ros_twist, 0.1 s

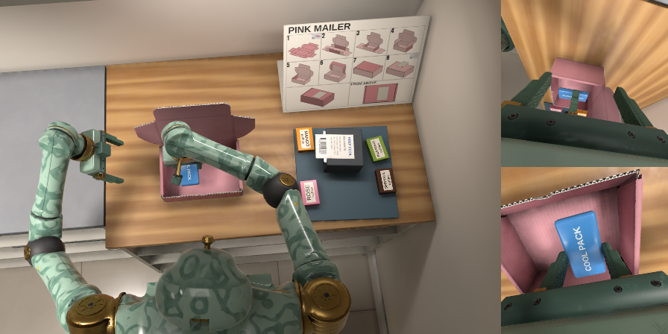R 495 63 938, -1 -1 -100, -2 100 -1, 54. L 498 250 1010, 1 -46 -89, 100 1 1, 100. Base. Camera 31 -75 2306, 31 -3 -95, -8 -100 1

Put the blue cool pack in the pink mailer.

right_twist: {linear: {x: 0.003, y: 0.003, z: -0.161}, angular: {x: 0.00, y: 0.00, z: 0.00}}
right_gripper: {position: 0.049}
left_twist: {linear: {x: 0.000, y: 0.000, z: 0.000}, angular: {x: 0.00, y: 0.00, z: 0.00}}
left_gripper: {position: 0.100}
cmd_vel: {linear: {x: 0.000, y: 0.000}, angular: {z: 0.00}}
